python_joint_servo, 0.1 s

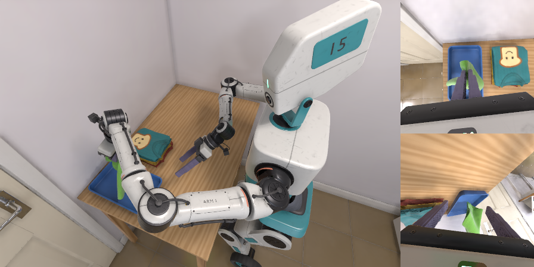R joints 82 11 -94 122 31 -72 107, 409 148 912, 56 55 -62, -37 84 41, 110. L joints 108 41 -95 77 88 -84 -135, 627 281 1012, 36 2 -93, 15 -99 3, 7. Torso joints 298. Base. Camera 105 548 1662, 31 -60 -74, -90 -44 -1
right.servo_j([1.430, 0.192, -1.635, 2.126, 0.549, -1.253, 1.860])
right.gripper.move(0.110)
left.servo_j([1.891, 0.724, -1.661, 1.344, 1.543, -1.458, -2.360])
left.gripper.move(0.007)
torso.move(0.298)
base.move(0.000, 0.000, 0.000)

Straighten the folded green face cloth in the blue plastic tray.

right.servo_j([1.434, 0.196, -1.640, 2.146, 0.541, -1.268, 1.858])
left.servo_j([1.910, 0.766, -1.649, 1.426, 1.547, -1.487, -2.302])
